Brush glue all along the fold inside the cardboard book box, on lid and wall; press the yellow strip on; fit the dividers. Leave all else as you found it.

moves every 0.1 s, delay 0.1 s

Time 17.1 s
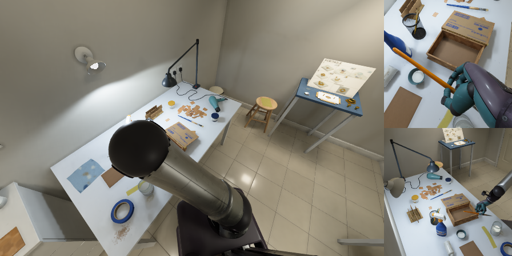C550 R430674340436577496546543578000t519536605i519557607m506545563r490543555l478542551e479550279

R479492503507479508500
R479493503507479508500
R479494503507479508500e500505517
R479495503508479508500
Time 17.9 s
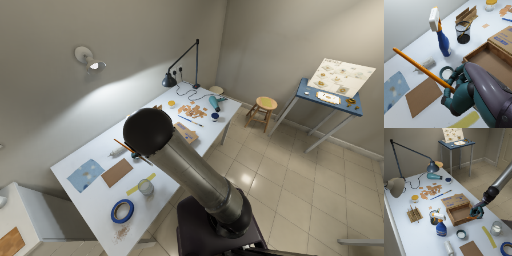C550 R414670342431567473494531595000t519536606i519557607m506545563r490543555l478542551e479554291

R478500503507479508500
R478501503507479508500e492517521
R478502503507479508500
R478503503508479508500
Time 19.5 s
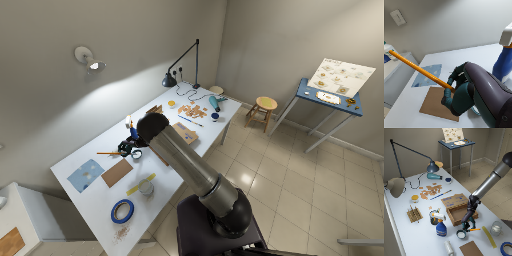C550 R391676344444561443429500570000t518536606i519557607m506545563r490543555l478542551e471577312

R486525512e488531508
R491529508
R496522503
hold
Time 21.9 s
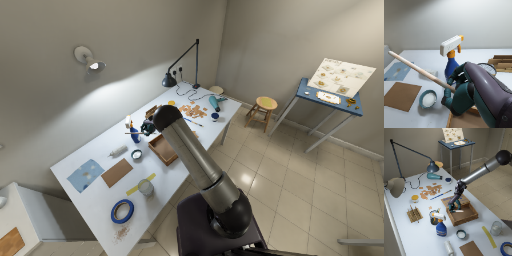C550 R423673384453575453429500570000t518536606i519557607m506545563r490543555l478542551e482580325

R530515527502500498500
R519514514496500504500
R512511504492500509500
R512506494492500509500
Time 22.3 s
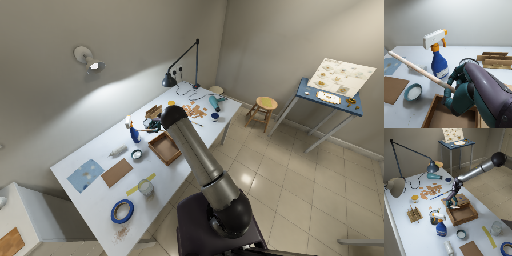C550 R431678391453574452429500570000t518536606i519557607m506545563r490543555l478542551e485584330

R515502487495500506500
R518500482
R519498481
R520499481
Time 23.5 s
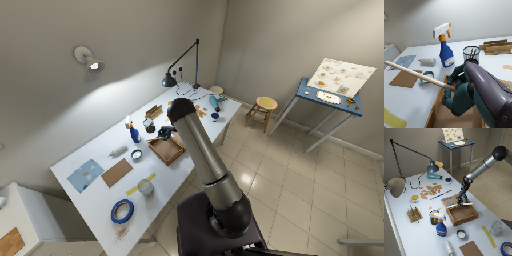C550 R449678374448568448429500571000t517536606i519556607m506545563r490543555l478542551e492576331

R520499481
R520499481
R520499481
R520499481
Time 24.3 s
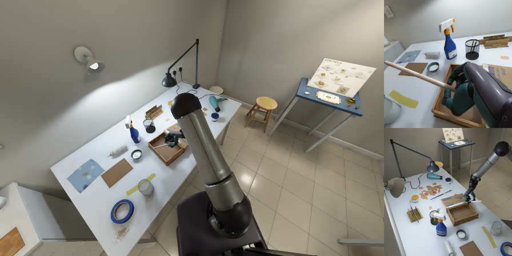C550 R463678361448568448429500571000t517536606i519556607m506545563r490543555l478542551e497570329

R520499481
R520500480
R519498481
R516490485503500497500t504514493
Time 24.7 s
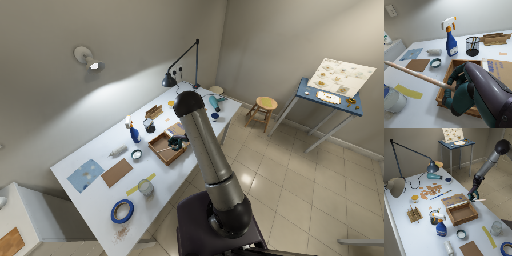C550 R469678354448568448429500570000t517536606i519556607m506545563r490543555l478542551e499568328

R511482489507500494500
R506483493506500494500e495478478
R503489496
hold
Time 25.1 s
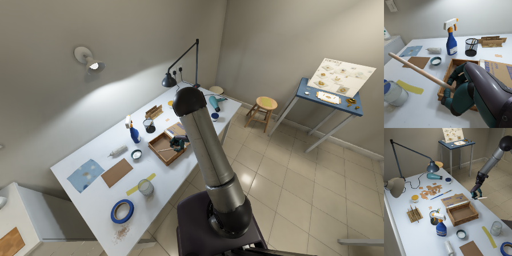C550 R472674352452573452429500571000t519536606i519556607m506545563r490543555l478542551e499562323

hold
hold
hold
R486492499500499501500
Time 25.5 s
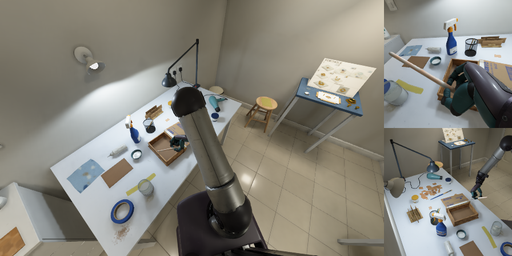C550 R472674352452574452429500571000t519536606i519556607m506545563r490543555l478542551e499561322

R470485498499499502500
R453481498498500503500
R444482497497500503500
R439487497496500503500
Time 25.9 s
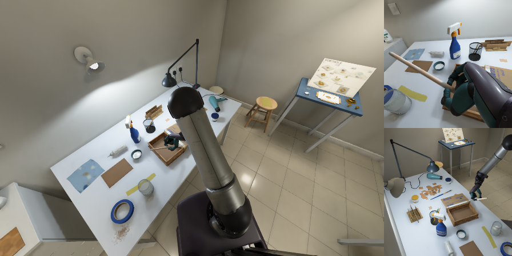C550 R461669351451572451429500570000t519536606i519556607m506545563r490543555l478542551e497559319

R437492497496500503500
R436497497497500504500
R436501496497501504500e477513495
R437505496497501504500e475517497
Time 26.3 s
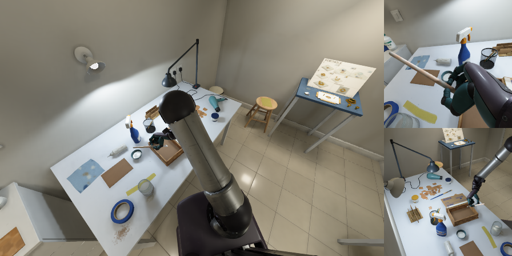C550 R439667351449567447428500570000t519536606i519556607m506545563r490543555l478542551e491559315

R437508496497501504500e474521499
R437511497497500504500
R437512497497500504500
R437513496497501504500
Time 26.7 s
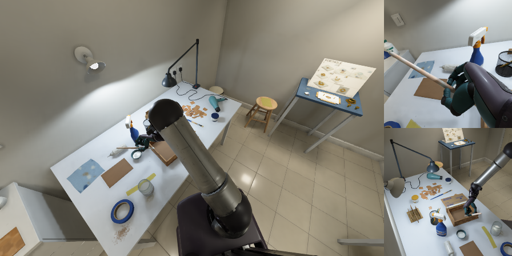C550 R417670349446563444428500570000t519536606i519556607m506545563r490543555l478542551e483565314

R438514496497501504500
R441517496497501503500
R447522497497501503500
R463530498
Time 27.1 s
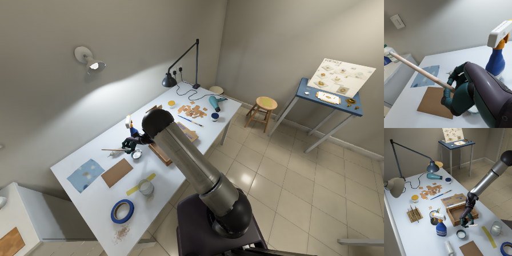C550 R395675348443558442428500570000t519536606i519556607m506545563r490543555l478542551e475576315

R480535499e484537506
R493527500
hold
hold
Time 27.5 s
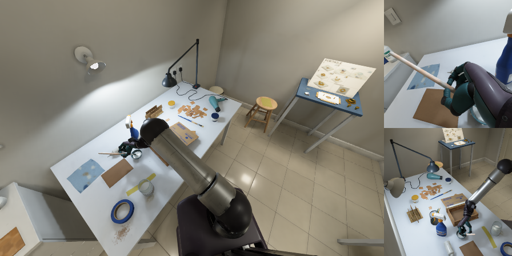C550 R387686348442557441429500570000t519536606i519556607m506545563r490543555l478542551e469588317

hold
hold
hold
hold
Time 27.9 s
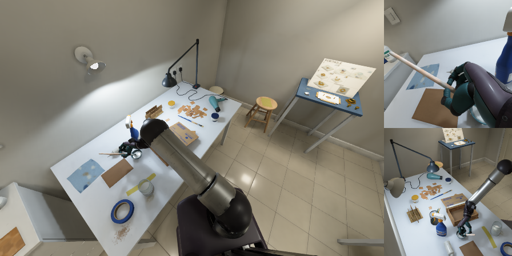C550 R387686348442557442429500570000t519536606i519556607m506545563r490543555l478542551e469588317

hold
hold
hold
R502485500
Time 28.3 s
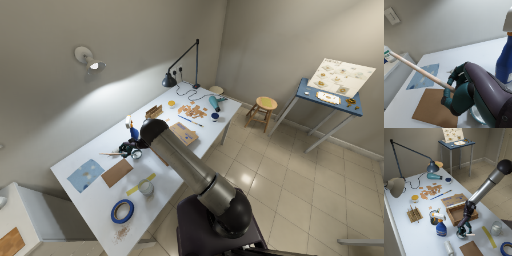C550 R387686348442557442429500570000t519536606i519556607m506545563r490543555l478542551e469588317

R505470502501500500500
R513460511503500498500
R524462520505499495500
R534471531508499492500
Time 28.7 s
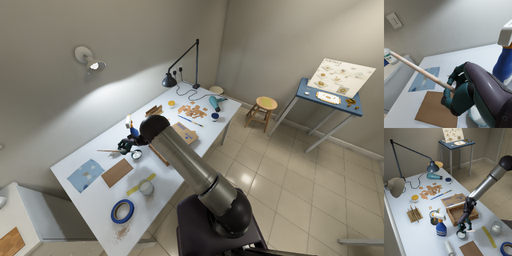C550 R390677350443559443429500571000t519536606i519556607m506545563r490543555l478542551e471582316

R541481537509500491500
R544489540510500490500
R545495541510500490500t502515492i502487492
R545500541510500490500
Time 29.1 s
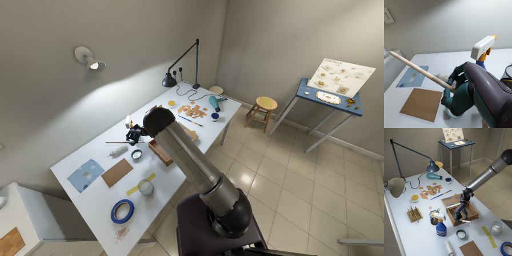C550 R403671363450570450429500570000t519536606i519556607m506545563r490543555l478542551e476574316

R544505540510500490500
R542514538510500490500
R538524534510500490500e499516512
R532531527508500492500e498521513
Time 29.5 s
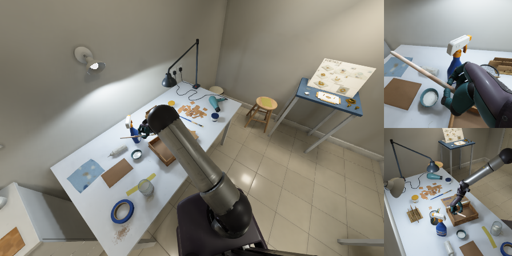C550 R418674378459581459429500570000t519536606i519556607m506545563r490543555l478542551e479574318

R524532520506500495500
R517523514
R513511510501500500500
R510504504496500504500
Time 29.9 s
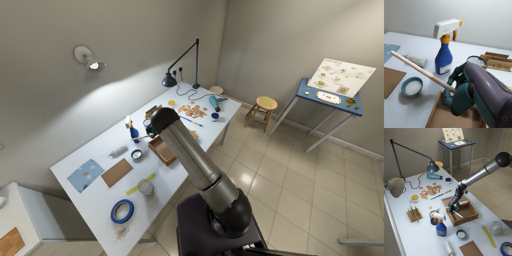C550 R426684385464586464429500570000t519536606i519556607m506545563r490543555l478542551e479581323

R509504498491500508500
R512504491491500508500
R515501486
R518499483498500503500
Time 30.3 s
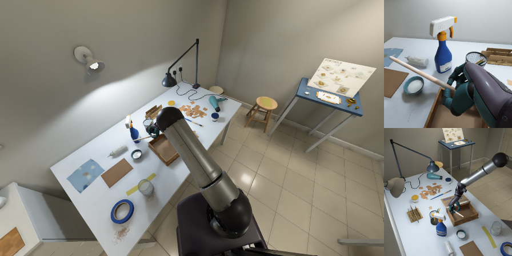C550 R429686384458580457429500570000t518536606i519556607m506545563r490543555l478542551e482584327

R519498481499500502500
R520499481
R520499481499500501500
R519499481499500501500
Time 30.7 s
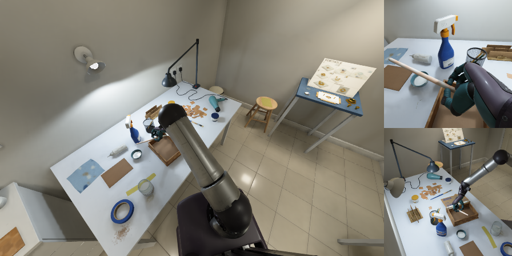C550 R435685378456579456429499570000t518536606i519556607m506545563r490543555l478542551e484580327

R519500481
R519500481499500501500
R520500481498500501500
R520499482
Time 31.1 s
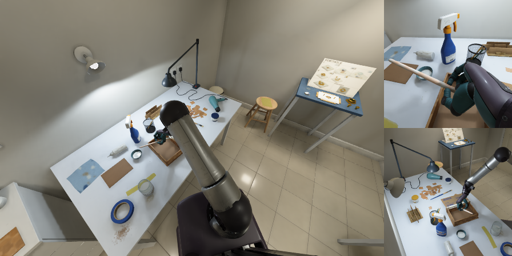C550 R442686371455578455429500570000t518536606i519556607m506545563r490543555l478542551e487575326

R519499482
R519499481499499501500
R519499481
R519499481499500501500
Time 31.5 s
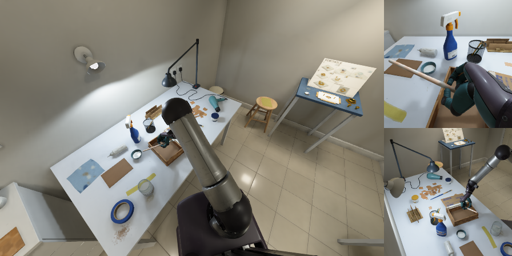C550 R449685365455577454429500570000t518536606i519556607m506545563r490543555l478542551e489572326

R520500482499500501500
R520500481
R520499482499500501500e503497500
R519499481499500501500
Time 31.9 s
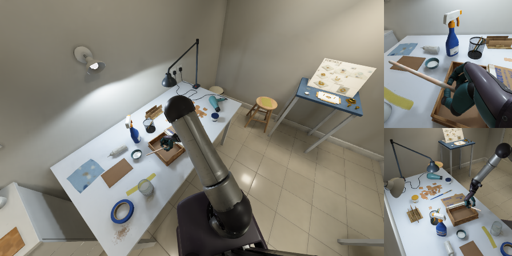C550 R454686359454576454429500570000t518536606i519556607m506545563r490543555l478542551e491571326

R519500481498500501500
R519500481
R519500481499500501500
R519499481499500501500
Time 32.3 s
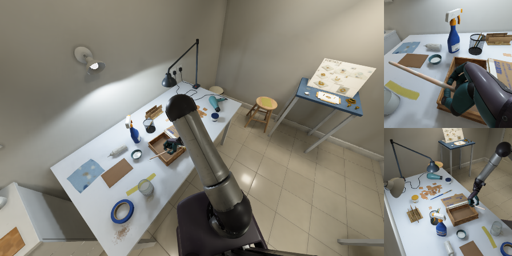C550 R461686352453575453429500570000t518536606i519556607m506545563r490543555l478542551e493569326

R518498482
R513493486502500498500
R506487490505499495500
R500483493508499492500
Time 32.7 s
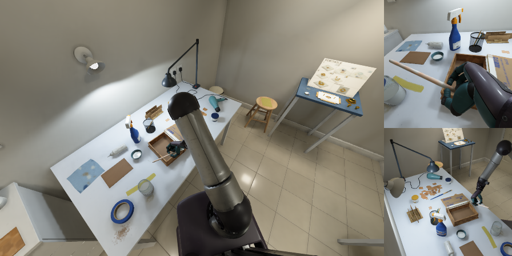C550 R466685347454576454429500571000t518536606i519556607m506545563r490543555l478542551e494568326

R499482495509500492500
R499487496506500494500
R500493498503500497500
hold
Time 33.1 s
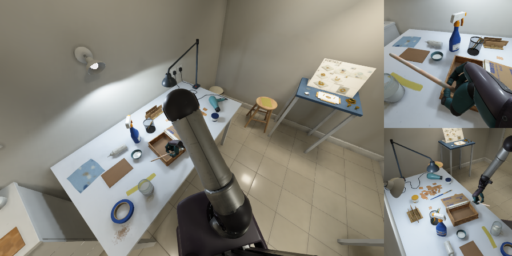C550 R466680346461583460429500570000t519536606i519556607m506545563r490543555l478542551e494559317

hold
R485491500498500502500
R468483500496500504500
R451479501495500506500
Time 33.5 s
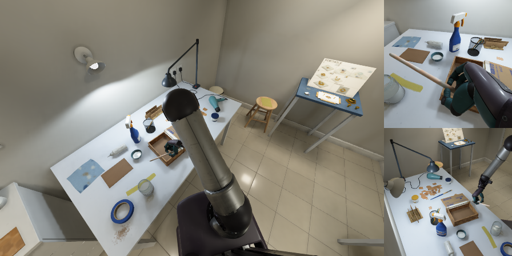C550 R461677346460582459429500570000t519536606i519556607m506545563r490543555l478542551e493558315

R442481501494500506500e488499488
R437485502493500507500e484505492
R434489502493500507500e482510496
R433493502493500508500e481515501
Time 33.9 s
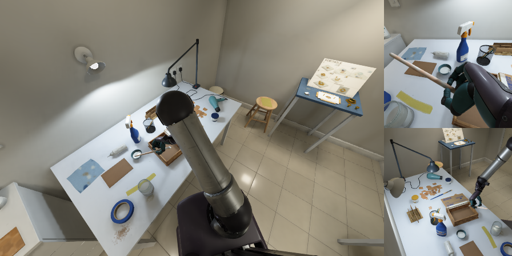C550 R440672347454575453429500570000t519536606i519556607m506545563r490543555l478542551e489558312

R433496501493500508500
R433500501493501508500
R433502501493501507500
R433504501493501507500
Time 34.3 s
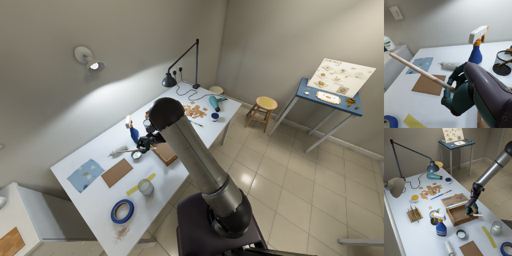C550 R416671347448566446428500570000t519536606i519556607m506545563r490543555l478542551e482565313

R433507501493501507500
R437514501494501507500
R443523501494501507500e475547510
R461533501
